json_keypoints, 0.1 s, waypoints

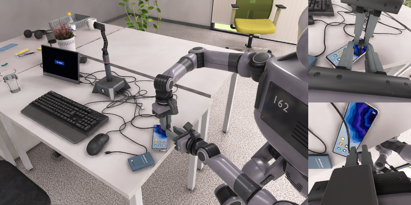R 411 -338 73, -2 4 -100, -97 -26 1, 13. L 402 -289 77, 26 -94 -23, -96 -26 0, 28. Camera 692 398 752, -25 -78 -58, -95 33 -3
{"right": {"points": [413.3, -343.3, 192.7, 426.9, -333.9, 72.7, 395.2, -342.4, 73.0]}, "left": {"points": [370.5, -175.9, 104.0, 378.4, -294.9, 76.7, 424.6, -282.3, 76.8]}}

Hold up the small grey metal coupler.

{"right": {"points": [413.6, -343.2, 192.8, 421.3, -335.1, 72.9, 402.0, -340.0, 73.0]}, "left": {"points": [372.8, -191.3, 97.3, 381.2, -310.2, 69.8, 427.0, -297.4, 69.6]}}
